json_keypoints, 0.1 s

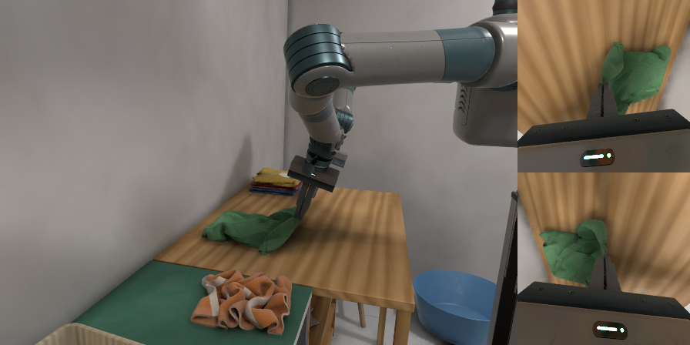R 529 -106 869, 28 24 -93, -96 3 -28, 2. L 529 104 870, 28 -24 -93, 96 3 28, 3. Base. Camera 333 1152 1254, 28 -93 -24, -96 -30 1
{"right": {"points": [494.4, -134.2, 980.9, 539.4, -106.4, 872.6, 517.8, -105.6, 866.2]}, "left": {"points": [494.7, 132.9, 981.4, 539.6, 104.6, 873.1, 518.0, 103.8, 866.7]}, "base": [0.0, 0.0, 0.000]}

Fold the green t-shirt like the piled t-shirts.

{"right": {"points": [453.6, -134.0, 950.2, 496.3, -106.3, 840.8, 472.9, -105.5, 834.6]}, "left": {"points": [453.9, 133.2, 950.5, 494.4, 104.6, 840.8, 475.1, 103.9, 835.6]}, "base": [0.0, 0.2, 0.000]}
